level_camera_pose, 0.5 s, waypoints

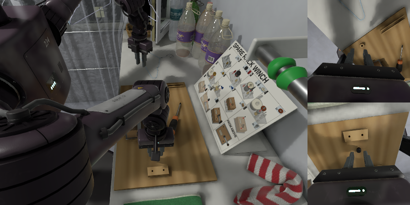R 8 565 294, 1 100 0, -100 1 -7, 29. L -62 471 727, 0 100 0, 81 0 -58, 28. Base. Camera 626, 0 72 69, 100 0 0
R502641323501600500400501493029 L484618432500600500581500442028 B500500500

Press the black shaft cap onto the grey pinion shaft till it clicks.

R502649323500600500400500493029
